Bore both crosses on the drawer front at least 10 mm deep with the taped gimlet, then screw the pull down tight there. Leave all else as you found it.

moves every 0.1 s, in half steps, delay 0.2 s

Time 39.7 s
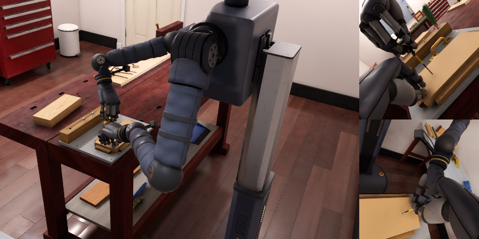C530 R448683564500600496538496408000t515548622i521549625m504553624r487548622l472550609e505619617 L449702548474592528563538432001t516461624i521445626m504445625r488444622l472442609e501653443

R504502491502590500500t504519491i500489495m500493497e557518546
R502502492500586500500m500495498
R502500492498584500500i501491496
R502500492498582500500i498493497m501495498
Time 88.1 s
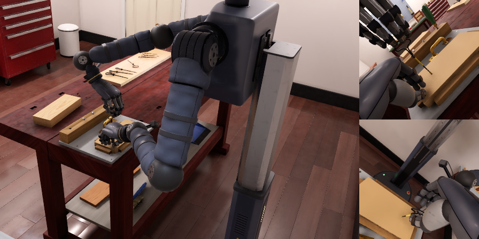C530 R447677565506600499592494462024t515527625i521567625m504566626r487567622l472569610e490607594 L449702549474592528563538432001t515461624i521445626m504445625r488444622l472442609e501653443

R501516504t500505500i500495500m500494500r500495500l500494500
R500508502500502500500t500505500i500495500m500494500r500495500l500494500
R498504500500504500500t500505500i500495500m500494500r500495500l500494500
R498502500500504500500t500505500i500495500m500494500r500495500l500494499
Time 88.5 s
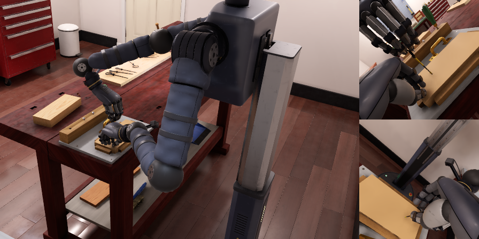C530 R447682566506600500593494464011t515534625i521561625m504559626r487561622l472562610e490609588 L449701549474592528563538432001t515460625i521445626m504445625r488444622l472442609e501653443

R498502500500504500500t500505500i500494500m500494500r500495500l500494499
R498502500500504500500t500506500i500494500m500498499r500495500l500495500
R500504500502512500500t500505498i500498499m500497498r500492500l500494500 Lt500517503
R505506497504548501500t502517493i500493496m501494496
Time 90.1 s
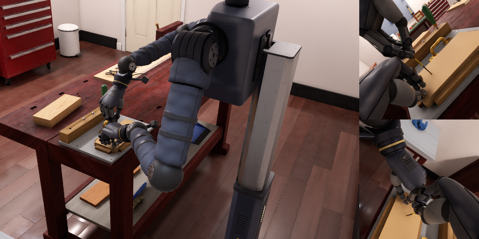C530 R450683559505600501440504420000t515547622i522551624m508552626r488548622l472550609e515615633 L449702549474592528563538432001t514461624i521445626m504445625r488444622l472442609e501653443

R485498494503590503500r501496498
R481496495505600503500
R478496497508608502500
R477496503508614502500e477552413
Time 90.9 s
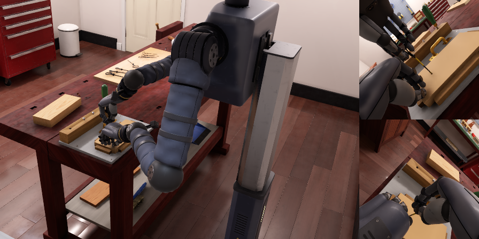C530 R444684557503600499413504548000t515547622i522551624m508552626r488546621l472550609e515635613 L449702548474592528563538432000t515460624i521445626m504445625r488444622l472442609e501653443

R498490508502496499500t500473503i499516501m498518500r499525502l500523501
R500484508502486499500t501471503i500520502m499521501r500521500 Lt499518503
R503476503500472498500t500477501i499517501m499514499
R505468497499462498500t500491500r501505499l501506499
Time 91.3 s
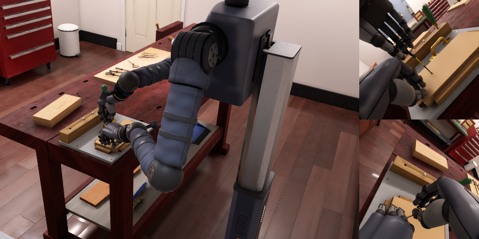C530 R443682558502600500421502561016t515532624i521562625m505565626r486568623l471569611e512637606 L449702548474592528563538432000t515460624i521445626m504445625r488444622l472442609e501653443

R505458497499458498500t500498500
R505456497498452500500t500507500i500496500m500495500r500495500l500499499
R509472498498428500500i500496500m500496500e513464567
R514490501498402500500i500496500m500496500r500495500l500496500e524456582
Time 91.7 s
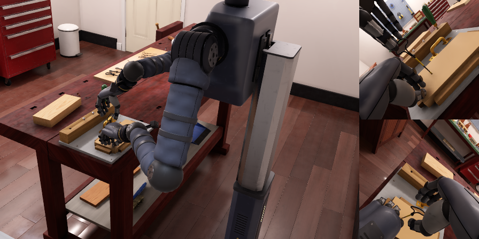C530 R444674557503600500407503537042t515518624i521575625m504576625r487575622l472577610e513633613 L449702549474592528563538432001t515461624i521445626m504445625r488444622l472442609e501653443

R518500504496390499500t501504499i500499500m500499500l500497500e526448582
R515502506496390501500t502517496i500492498m500496499e517438570
R512502509496402501500t500504499i500498500m500499500e500432551
R508502510496414499500t501515496i500492498m500495499
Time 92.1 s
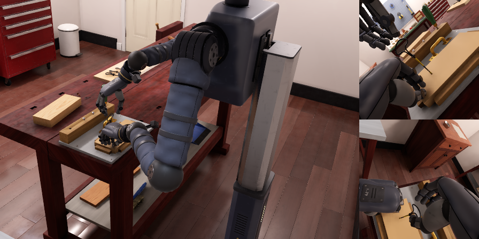C530 R448672557503600501406503466030t515526624i521570625m504571625r487569622l472572609e517624628 L449702549474592528563538432001t515461624i521445626m504445625r488444622l472442609e501653443

R506502510496420499500t499491502i500503501m500500501
R504500511498422500500
R504502511498424500500
R502502511498420501500
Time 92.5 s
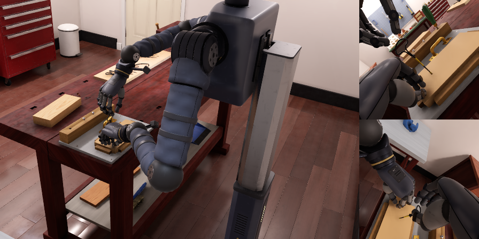C530 R450672559502600501445502416019t516533622i521566624m504568625r487569622l472571609e516612636 L449702549474592528563538432001t515461624i521445626m504445625r488444622l472442609e501653443

R501502513498408501500
R499500514498400500500
R494500515498394500500
R491500514500390500500
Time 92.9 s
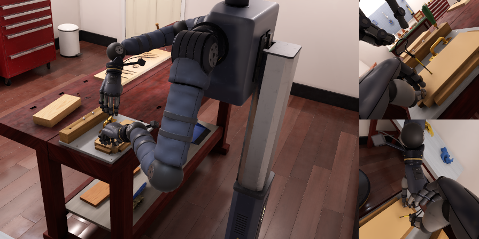C530 R450672562501600500506500400028t515525624i521569625m504569625r487569622l472571609e510611631 L449702549474592528563538432001t515461624i521445626m504445625r488444622l472442609e501653443

R489500512500388502500e432474404
R489500510502396500500e444468407
R492500508502438500500
R495500503502478500500
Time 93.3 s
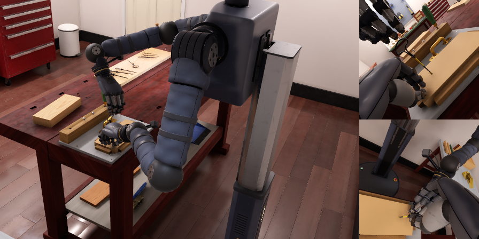C530 R449672564500600499576499435028t515525624i521569625m504569625r487569622l472571609e497609614 L449702549474592528563538432001t515461624i521445626m504445625r488444622l472442609e501653443

R499502506 Lt499518504
hold
hold
R497504497500502498500
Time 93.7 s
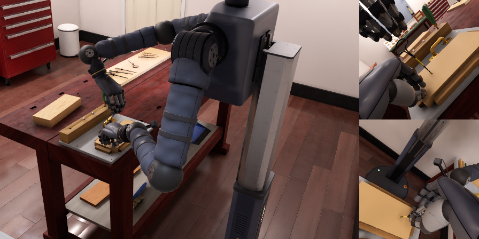C530 R448672565500600499587500450028t515525624i521569625m504569625r487569622l472571609e493606606 L449702549474592528563538432001t515461624i521445626m504445625r488444622l472442609e501653443

R488520491502512490500
R482538488506520483500t500503500i500497500m500496500r500495500l500496500
R488544489505516487500t500504500i500491500m500495500l500495500
R497540495i500496500m500495500r500495500l500495500
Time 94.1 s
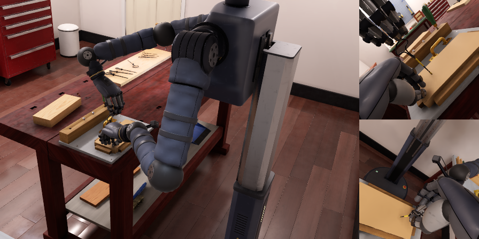C530 R447674564504600501583497445028t515525624i521569625m504569625r487569622l472571609e492607603 L449701549474592528563538432001t514461625i521445626m504445625r488444622l472442609e501653443

R501528502t500503500i500496500m500495500r500494500l500495500
R501516504t500503500i500496500m500495500r500495500l500495500 Lt499518502
R500508502500502500500t500503500m500495499r500494500l500495500
R498504500500504500500t500503500i500495500m500494500r500494500l500495500
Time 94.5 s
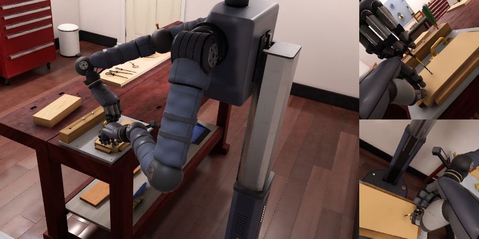C530 R447681563509600502580494441018t515529624i521562625m504562626r487562622l472565609e491611593 L449701549474592528563538432001t515460625i521445626m504445625r488444622l472442609e501653443

R499500498500504500500t500503500i500495500m500495500r500494500l500495500
R498500500500504500500t500504500i500495500m500495500r500494500l500494500
R500502502500504500500t500504500i500495500m500495500r500499499l500494500
R500506502502512500500t500504500i500495500m500499500
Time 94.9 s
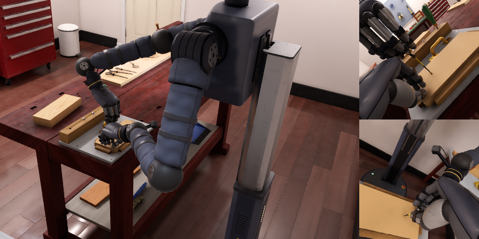C530 R447682563509600502579494439008t515533624i521556625m504556626r487555622l472558609e491611593 L449702549474592528563538432001t515461623i521445626m504445625r488444622l472442609e501653443

R500508498504546501500t500504500
R503506495507582504500t500504500e544518613
R505502495507602504500t500504500
R507500496507610504500t500504500m500499499e568514621
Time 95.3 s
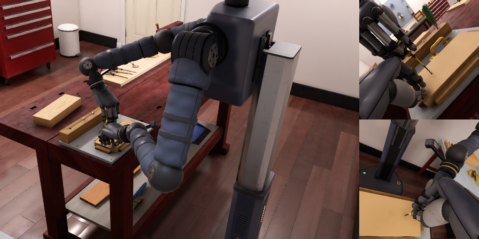C530 R447683562508600502563497422001t515538624i521551626m504556626r487555621l472553609e493613599 L449702548474592528563538432001t515461623i521445626m504445625r488444622l472442609e501653443

R504500493505606503500t502513495i500493497m500494497r501498499l500496500 Lt499517504
R503500488505598503500t506530486i499484493m501487494r501496499
R501500488506590501500t508541476i498478489m502481491r501495498
R498500489504582501500i498479488 Lt500516503
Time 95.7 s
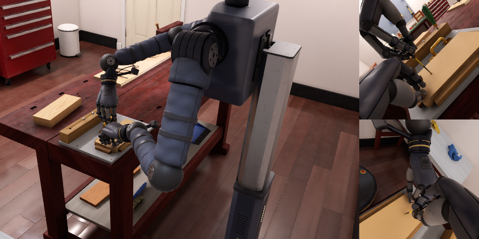C530 R448683561508600503491503400000t513539624i521548625m503559627r488555621l472551609e506616623 L449701549474592528563538432002t515462624i521445626m504445625r488444622l472442609e501653443

R496500491503576503500t511534479m500484491r500497499
R498500489503574503500i499488493m498482491
R498498491503576503500t514525484m499486493e516522502
R494498490503578503500m503485493r500499500l500504500
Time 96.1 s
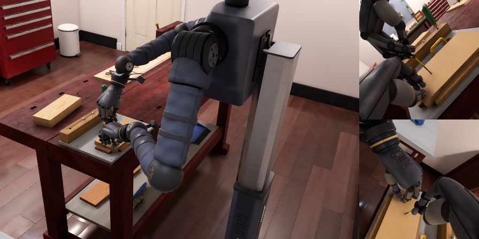C530 R448684560508600502437507423000t506552618i519536618m503556626r488550619l472549609e512614631 L449701549474592528563538432002t515461624i521445626m504445625r488444622l472442609e501653442

R490500489505584503500t514525485i499493495m502484492
R488500491507596504500r500499500
R487500493509608504500r500499500
R487500495510614502500r500499500e477552415 Lt501515503
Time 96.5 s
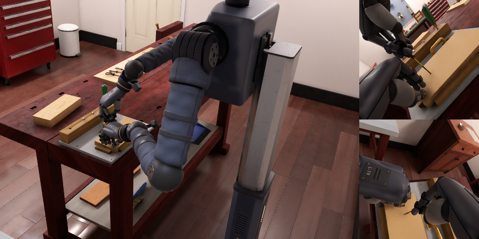C530 R447684559507600501404507472000t505554617i519536619m503558627r488549620l472553609e516621630 L449701549474592528563538432002t514461624i521445626m504445625r488444622l472442609e501653442

R486500497508616502500r500499500e467540402
R487500501510616502500r500499500e467532394
R491498502510596502500t514520488i499495497m503484492r500501500l500501500e475522406 Lt502516504
Rt511504498i501509504m501496497r499510502l499508501e485508449
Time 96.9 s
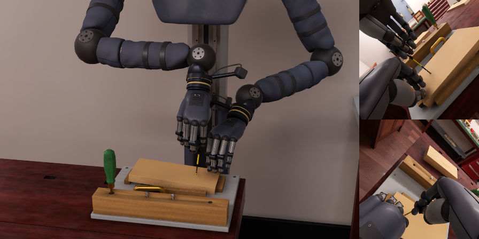C521 R509636557499600506473506404000t505555617i519536618m502558627r488548620l472553609e438585608 L518654565480592467548538579001t514461624i521445626m504445625r488444622l472442609e606605643

R501496494499510502500t506478506i503529508m501509499r499522502l499516501
R498492495500492500500t503466507i502533507m500515499r500524502l499518500
R500484496502482501500t505462506i501532503m500513499l501515499 Lt502518503
R505472498502468501500t511470502i499518499m501509499r500509500l501509499
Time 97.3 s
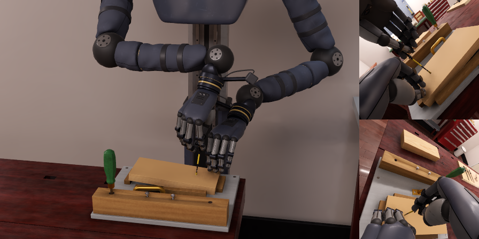C521 R509636557498600505446503416000t507546619i521552624m503562626r487563622l471565610e450588608 L518654565480592467548539579000t514460624i521445626m504445625r488444622l472442609e606605643

R507460499501458498500t509486500i499507499m501504499l501505499
R504452500501454498500t504500501m501501499
R501458503502444496500t500508501i500496501m500495500r500495500l500495500e445466488
R499478506503416495500m500495500e420462497
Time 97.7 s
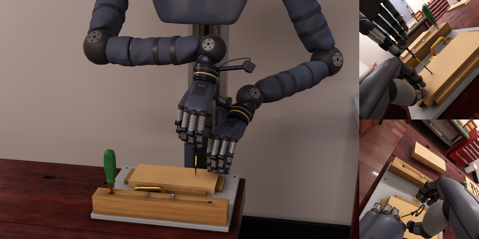C521 R510629557498600505469504405049t516512624i521576625m504575625r487576622l472577609e444585607 L518654565480592467548538579000t516460624i521445626m504445625r488444622l472442609e606605643

R497494510503392495500t499506500i500496500m500495500r500495500e405460507 Lt500518503
R494500511501384494500t499506500i500496500e411454508
R492500510501388494500t500504499i500497499r500499500e426438498 Lt499518503
R493500508501402494500t501516496i500491498m500496499e448434490
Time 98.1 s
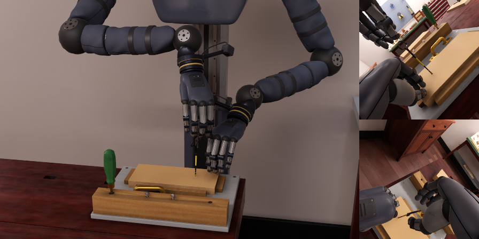C521 R510624559497600504534505406035t515520625i521572625m504570625r487570622l472572609e428577606 L518654565480592467548538579001t515461624i521445626m504445625r488444622l472442609e606605643

R494502503501414494500t500504500i500498500m500499500
R493502501500420496500t501512497i500494499m500497499
R492502498500422496500t499493502i500504501m500501501
R492500498502424496500
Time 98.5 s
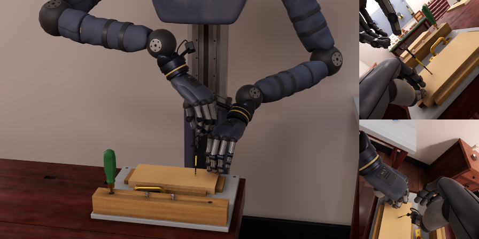C521 R508624561498600503587503451021t516530623i521566625m504568625r487570622l472571609e417565605 L518654565480592467548538579001t515461624i521445626m504445625r488444622l472442609e606605643

R492500498502420496500t499492502 Lt500518502
R492502498499412497500m500501500
R492502498499404497500
R491502495499394497500
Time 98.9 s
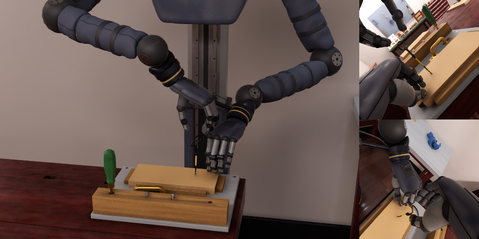C521 R506624561499600502600501508028t515525624i521569625m504568626r487570622l472571609e420562602 L518654565480592467548538579001t515461624i521445626m504445625r488444622l472442609e606605643

R492500493499386497500
R494500490498382499500 Lt500517504
R495500488497386501500e620468468
R497500494499426502500 Lt500516504
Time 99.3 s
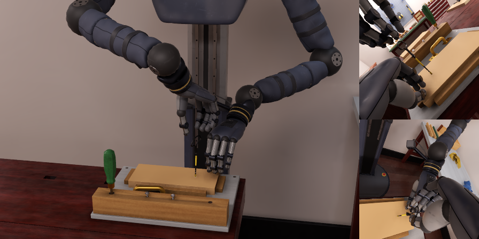C521 R505624560501600500564499577029t515525625i521569625m504569625r487570622l472571609e437563595 L518654565480592467548538579002t515462623i521445626m504445625r488444622l472442609e606605643

R497500496501470503500
hold
hold
hold
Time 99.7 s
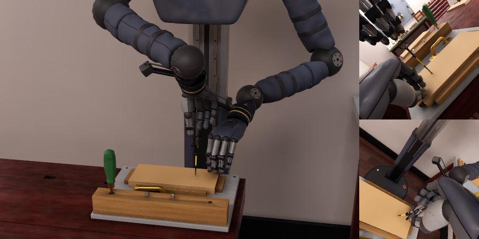C521 R504624559500600501524499597029t515525625i521569625m504569625r487570622l472571609e454559591 L518654565480592467548538579001t516461624i521445626m504445625r488444622l472442609e606605643

hold
R504500497499524502500
R505500498499548502500
R504500500501566503500
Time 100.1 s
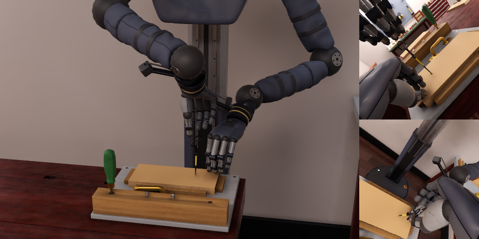C521 R504624559500600500526500596029t515525625i521569625m504569625r487570622l472571609e454558591 L518654565480592467548538579001t515461624i521445626m504445625r488444622l472442609e606605643

R504500500501580503500e425512516
R506500501501588503500
R507498499501590503500
R509498500501592503500e421504527
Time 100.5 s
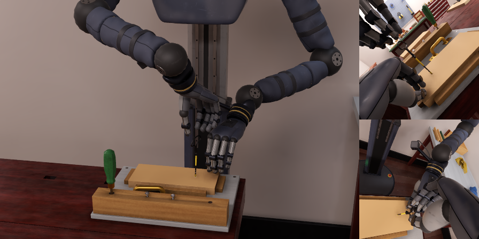C521 R505624559497600501571501570029t515525625i521569625m504569625r487570622l472571609e442561593 L518654565480592467548538579001t515461624i521445626m504445625r488444622l472442609e606605643

R509500500501592503500e429494525
R507500499501588503500
R506500501501584503500
R509498500501582503500
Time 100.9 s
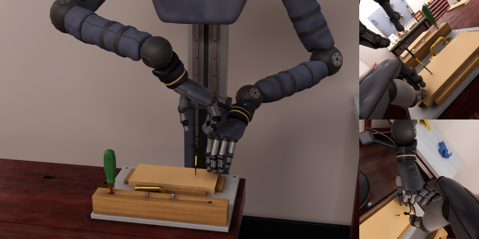C521 R507624559496600503599504510029t515525625i521569625m504569625r487570622l472571609e426562599 L518654565480592467548538579001t515461624i521445626m504445625r488444622l472442609e606605643

R509498500501578503500
R507500499502564501500 Lt500516504
R505500498500550500500
R502500496500530500500
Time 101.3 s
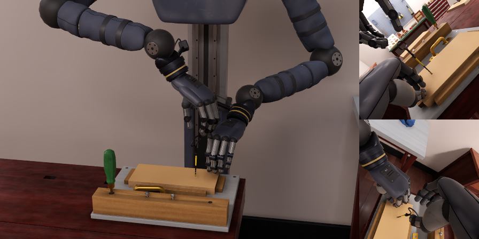C521 R509623560497600506588506453029t515525625i521569625m504569625r487570622l472571609e419559601 L518654565480592467548538579001t515461624i521445626m504445625r488444622l472442609e606605643

R499500497500512500500
hold
hold
Lt499517502
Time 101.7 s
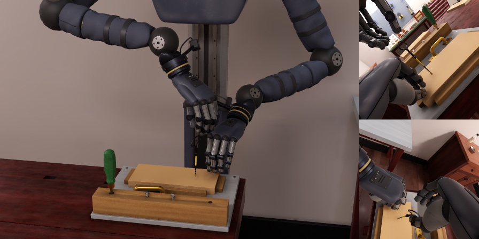C521 R509623560498600506578506438029t515525625i521569625m504569625r487570622l472571609e418561602 L518654565480592467548538579001t515460625i521445626m504445625r488444622l472442609e606605643

hold
hold
R498502499502500501500
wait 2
R500518500
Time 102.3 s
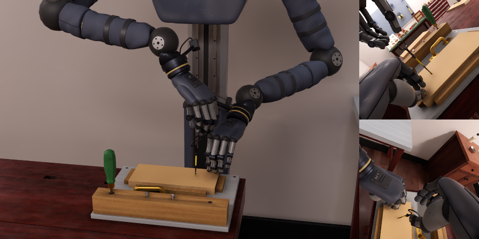C521 R509623560498600507578506438029t515525625i521569625m504569625r487570622l472571609e418561602 L518654565480592467548538579001t515461624i521445626m504445625r488444622l472442609e606605643

R500536500t500505500i500496500m500495500r500495500l500496500
R499544502t500506500l500495500
R497540501i500495500m500495500r500494500l500495500
R500528500t500505500i500495500m500494500r500494500l500495500
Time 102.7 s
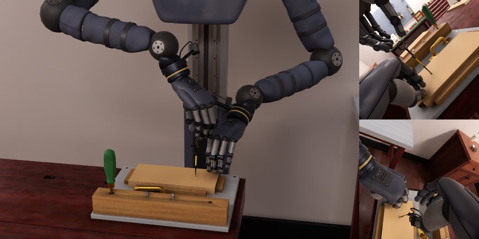C521 R509627560497600507578506438027t515526625i521568625m504568626r487569622l472571609e419562603 L518654565480592467548538579001t515461624i521445626m504445625r488444622l472442609e606605643

R500516500t500505500i500495500m500495500r500494500l500494500e503502499 Lt500517503
R501508498499502502500i500495500m500494500r500494500l500494500
R501502498499504502500t500505500i500495500m500494500r500494500l500494500
R501500498500504500500t500505500i500495500m500494500r500494500l500494500
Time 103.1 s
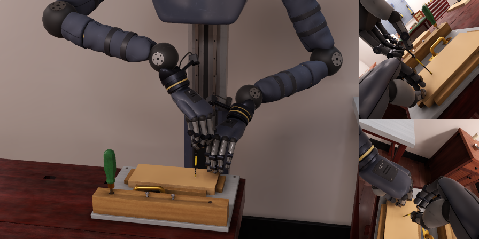C521 R509633560497600507578506438013t515533625i521562625m504560626r487561622l472564609e420565603 L518654565480592467548538579001t515461624i521445626m504445625r488444622l472442609e606605643

R499500497500504500500t500505500i500495500m500494500r500494500l500494500
R499502497500506500500t500505500i500495500m500499500l501495500
R500506500500512500500t500505500i500495500m500500499r501499499
R501508498499540502500t501511495i500495497m500495497r501496498l500496500
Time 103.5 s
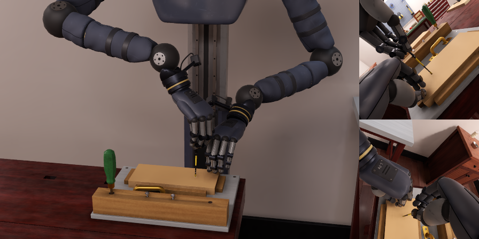C521 R509634560497600507577507436001t515539625i521556626m504555626r487554622l472556609e420566603 L518654565480592467548538579001t515461624i521445626m504445625r488444622l472442609e606605643

R503508495497574505500t503526486i499487493m501490495r501494497
R505504491496592507500t506538476i498481489m501486494r501491496
R503500490497598505500m501486493r501490496e561548502
R502498488497598505500e571538496
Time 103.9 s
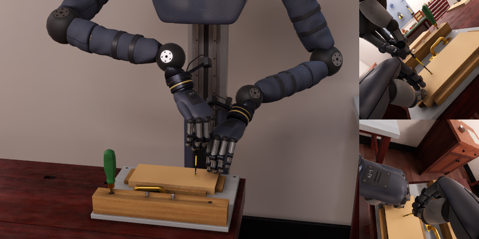C521 R509635559497600507555507417000t515543623i521551624m504554625r487555623l472551610e423572605 L518654565480592467548538579001t515461624i521445626m504445625r488444622l472442609e606605643

R499498486496598507500t507534478r501495498e583534495
R496496486496598507500r501495498e589530496
R492496489496594507500t506528484i498485493m499490495r501496498e588522498
R495496493497558505500t502511495i499494497m499496498r500498499 Lt500516504
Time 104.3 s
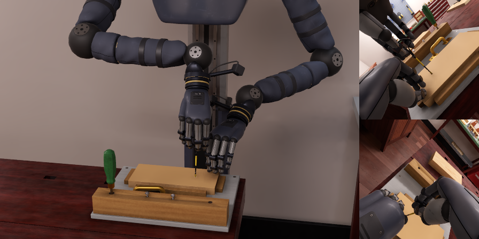C521 R510635558499600506486506401000t514546622i522551624m506553625r487551621l472550609e437581606 L518654565480592467548538579001t515461624i521445626m504445625r488444622l472442609e606605643

R496496495499516502500t500499500i501500500m500501500r500501500l500501500
R496492500502494501500t501499500i502501500m501502500r500501500l500502500 Lt499515504
R497486501502486501500t500498500i501503500m501503500r500503499l500504500
R502476501501474498500t500499499i500504500m501504500r500504500l500505500 Lt499516503
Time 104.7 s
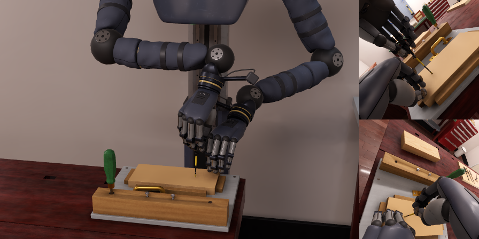C521 R510635556498600505446503416000t514544623i521552624m505553626r487552622l472551609e449584606 L518654565480592467548538579001t516460624i521445626m504445625r488444622l472442609e606605643

R503466499501460498500t500489500i500512501m500512500r500511500l499516500
R502456501501454498500t501476500i501521500m499514499r500520500l499519500
R501456503502452496500t501492502i499508501m498502500r501504500l500506500
R502470505503428495500t501494501i499505500m498504500r501505500l501506500e431464496
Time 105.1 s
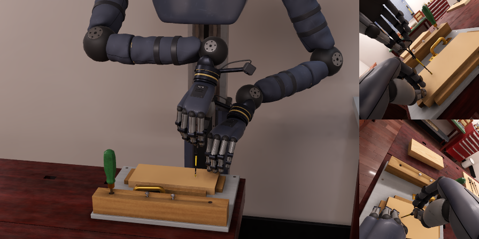C521 R510630556498600505463503407005t514539623i522558625m507559626r487558622l472558610e443582604 L518654565480592467548538579000t515460625i521445626m504445625r488444622l472442609e606605643

R500490509503400495500i499498500e411456504
R496500511501388494500e410454510 Lt499517502
R494502511501388494500e423450508
R493500508501400494500e445438497
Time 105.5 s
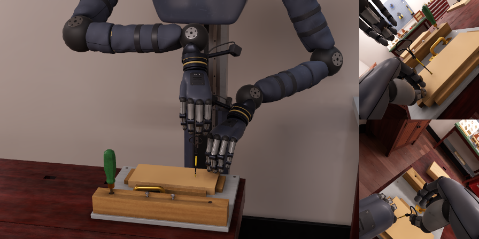C521 R510623558497600505516505401027t515526624i521569625m505568626r487568622l472570610e429574604 L518654565480592467548538579000t515460625i521445626m504445625r488444622l472442609e606605643

R493500505501414494500e466440491 Lt500517503
R494502503500424496500
R495502502500426496500
R492500498500426496500
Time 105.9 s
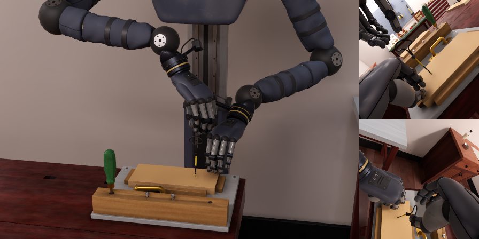C521 R508623560498600503579504438029t515525624i521569625m504569626r488570622l472572610e417562603 L518654565480592467548538579001t514461624i521445626m504445625r488444622l472442609e606605643

R492500498500426496500
R492502498501422498500e532524492
R492502498501412498500
R492502498499402497500
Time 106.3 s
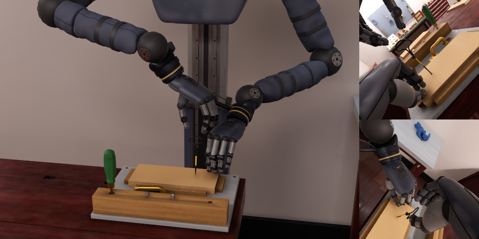C521 R507623560499600502599501488029t515525624i521569625m504569626r488570622l472572610e418559601 L518654565480592467548538579001t515461624i521445626m504445625r488444622l472442609e606605643

R491502495499392497500
R491502491498386499500 Lt500516504
R493500487498382499500e621474464
R495500488498392499500e611470472
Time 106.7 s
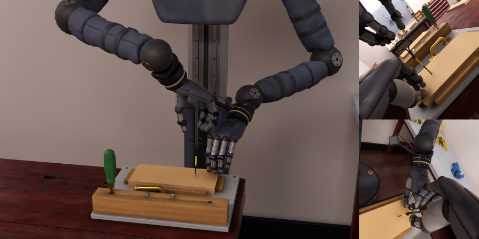C521 R505624560499600501583500556029t515525624i521569625m504569626r488570622l472572610e432562596 L518654565480592467548538579001t515461624i521445626m504445625r488444622l472442609e606605643

R496500491499436502500
R496502495498478504500
R495502497499496502500
Lt499518503
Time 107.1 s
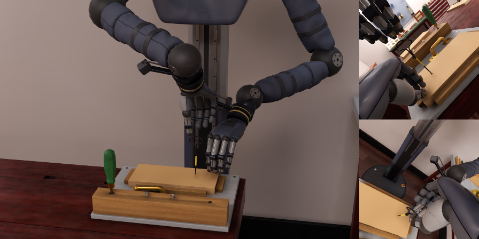C521 R504623558501600501527499596029t515525624i521569625m504569626r488570622l472572610e453558591 L518654565480592467548538579000t515460624i521445626m504445625r488444622l472442609e606606643

hold
hold
hold
hold
